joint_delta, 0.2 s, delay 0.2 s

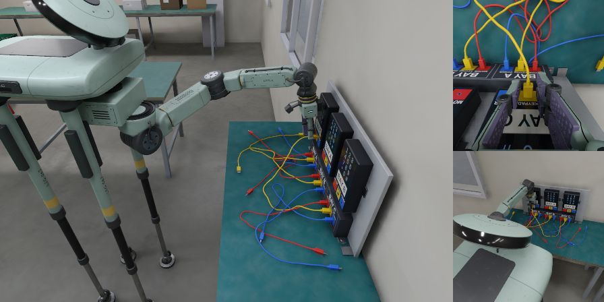R joints -60 101 80 75 -94 -92 -25, 827 224 160, 20 3 -98, -15 99 0, 25. Torso joints 619. Base. Camera 673 -767 777, -15 79 -59, 99 17 -2

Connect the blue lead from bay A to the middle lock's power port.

R493506494508496492482500
